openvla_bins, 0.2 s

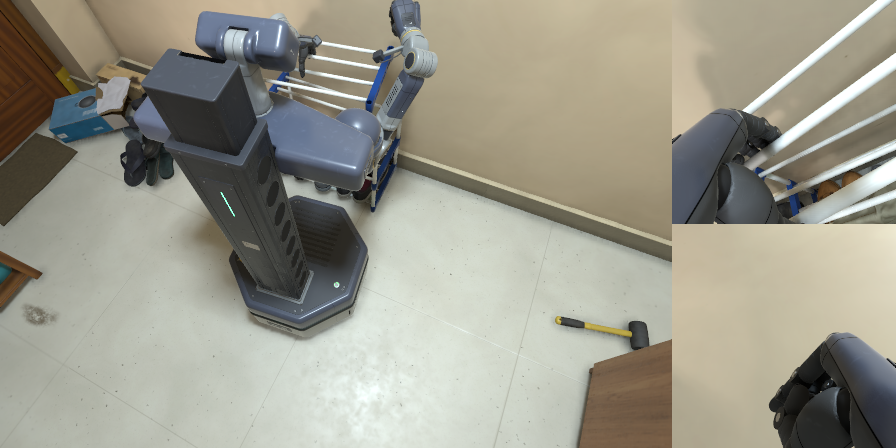R 164 -610 1141, -12 -47 88, -14 -87 -48, 0, tips 22 44 81, 18 47 124, 6 43 75, -10 40 66, -23 38 60. L -100 -560 1371, 6 48 88, -32 84 -44, 80, tips 15 1 125, 21 -97 126, 4 -93 125, -13 -95 122, -28 -93 107. Base. Camera 1586, -5 -48 -88

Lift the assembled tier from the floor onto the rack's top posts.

128 128 128 128 128 128 0 128 128 128 128 128 128 128 128 128 128 128 128 128 128 128 128 128 128 128 128 128 174 128 128 128 128 128 128 128 128 128 128 128 128 128 128 128 128 128 128
